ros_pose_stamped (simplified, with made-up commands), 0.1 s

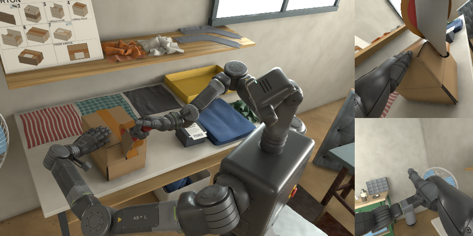R 353 177 1155, -23 89 -40, 75 42 50, 0, tips 67 94 80, 22 41 72, 5 37 68, -12 37 69, -29 51 81. L 598 165 934, 11 -46 -88, -23 85 -47, 29, tips 50 -105 74, 27 -145 95, 5 -153 102, -18 -148 94, -40 -124 84. Base. Camera -155 684 1805, 47 -65 -60, -76 -64 10
right_pose: {position: {x: 0.3530, y: 0.1774, z: 1.1552}, orientation: {x: -0.303, y: -0.781, z: -0.445, w: 0.317}}
right_gripper: {position: 0.0000}
right_thumb: {thumb_x: 0.0666, thumb_y: 0.0943, thumb_z: 0.0796}
right_index: {index_x: 0.0218, index_y: 0.0408, index_z: 0.0717}
right_middle: {middle_x: 0.0048, middle_y: 0.0373, middle_z: 0.0684}
right_ring: {ring_x: -0.0116, ring_y: 0.0367, ring_z: 0.0694}
right_little: {little_x: -0.0295, little_y: 0.0509, little_z: 0.0813}
left_pose: {position: {x: 0.5978, y: 0.1649, z: 0.9339}, orientation: {x: -0.126, y: 0.962, z: -0.242, w: 0.027}}
left_gripper: {position: 0.0288}
left_thumb: {thumb_x: 0.0503, thumb_y: -0.1055, thumb_z: 0.0740}
left_index: {index_x: 0.0265, index_y: -0.1451, index_z: 0.0953}
left_middle: {middle_x: 0.0045, middle_y: -0.1534, middle_z: 0.1017}
left_ring: {ring_x: -0.0176, ring_y: -0.1478, ring_z: 0.0942}
left_little: {little_x: -0.0402, little_y: -0.1244, little_z: 0.0836}
base: {forward: 0.0000, left: 0.0000, turn_left: 0.000}

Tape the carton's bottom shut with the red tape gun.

right_pose: {position: {x: 0.3395, y: 0.1795, z: 1.1542}, orientation: {x: -0.293, y: -0.792, z: -0.445, w: 0.298}}
right_thumb: {thumb_x: 0.0652, thumb_y: 0.0958, thumb_z: 0.0796}
right_index: {index_x: 0.0220, index_y: 0.0412, index_z: 0.0686}
right_middle: {middle_x: 0.0048, middle_y: 0.0407, middle_z: 0.0630}
right_ring: {ring_x: -0.0113, ring_y: 0.0390, ring_z: 0.0644}
right_little: {little_x: -0.0292, little_y: 0.0509, little_z: 0.0807}
left_pose: {position: {x: 0.5972, y: 0.1650, z: 0.9290}, orientation: {x: -0.124, y: 0.963, z: -0.235, w: 0.029}}
left_gripper: {position: 0.0281}
left_thumb: {thumb_x: 0.0506, thumb_y: -0.1042, thumb_z: 0.0758}
left_index: {index_x: 0.0265, index_y: -0.1452, index_z: 0.0955}
left_middle: {middle_x: 0.0047, middle_y: -0.1493, middle_z: 0.1059}
left_ring: {ring_x: -0.0177, ring_y: -0.1479, ring_z: 0.0943}
left_little: {little_x: -0.0402, little_y: -0.1245, little_z: 0.0837}
